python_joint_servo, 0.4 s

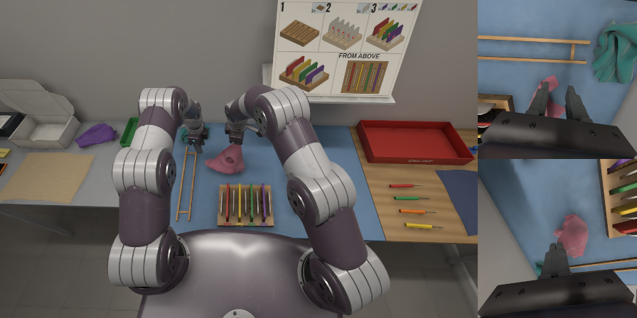R joints -29 56 1 81 -11 32 -48, 540 52 983, 21 1 -98, -97 8 -21, 1. L joints 4 56 19 67 0 37 -96, 551 221 910, 1 0 -100, 100 -4 1, 34. Torso joints 810. Base. Head 5 57. Camera 14 7 1672, 54 4 -84, 8 -100 0
right.servo_j([-0.505, 0.973, 0.023, 1.406, -0.184, 0.554, -0.835])
right.gripper.move(0.001)
left.servo_j([0.065, 0.985, 0.327, 1.170, -0.001, 0.652, -1.677])
left.gripper.move(0.034)
torso.move(0.810)
base.move(0.000, 0.000, 0.000)
head.move(0.080, 0.998)

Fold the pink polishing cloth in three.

right.servo_j([-0.518, 0.903, 0.035, 1.466, -0.242, 0.524, -0.774])
right.gripper.move(0.000)
left.servo_j([0.112, 0.963, 0.339, 1.193, 0.111, 0.649, -1.806])
head.move(0.081, 0.998)
